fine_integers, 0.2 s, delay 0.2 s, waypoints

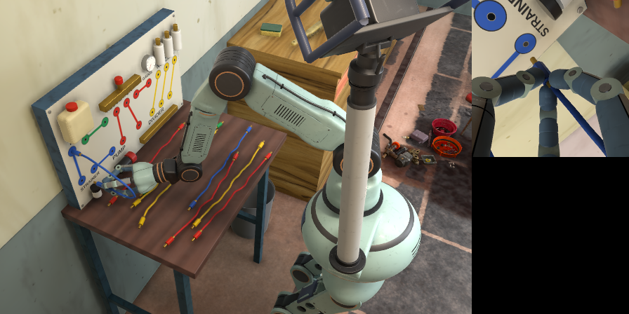R 612 270 944, 81 54 -23, -58 76 -28, 6, tips 0 -15 147, 9 2 145, -8 2 145. Base. Camera -132 911 1948, 32 -64 -70, -89 -45 1
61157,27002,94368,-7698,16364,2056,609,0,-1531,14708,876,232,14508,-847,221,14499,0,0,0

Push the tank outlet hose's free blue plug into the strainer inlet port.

63638,28048,94118,-7627,15741,2073,0,0,-1247,14600,-267,-36,13870,343,-20,13903,-45,-17,-2
